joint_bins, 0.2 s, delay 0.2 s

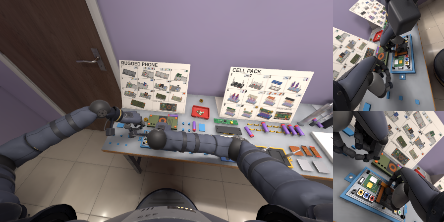R joints 46 12 -81 110 7 -104 88, 436 34 807, 5 -1 -100, 99 -13 5, 0, tips 17 35 105, 18 57 108, 7 44 64, -10 42 57, -22 41 52. L joints 43 55 -58 114 76 -57 -19, 452 155 842, 0 -1 -100, -39 92 0, 0, tips 17 -39 106, 20 -51 107, 6 -43 68, -10 -41 60, -21 -40 55. Torso joints 671. Base. Head 0 50. Camera 127 0 1379, 65 0 -76, 0 -100 0

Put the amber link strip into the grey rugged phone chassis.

128 127 126 127 128 128 127 0 128 128 128 128 128 128 128 128 128 128 128 128 128 128 128 128 128 128 128 128 128 128 0 128 128 128 128 128 128 128 128 128 128 128 128 128 128 128 128 128 128 128 128 128
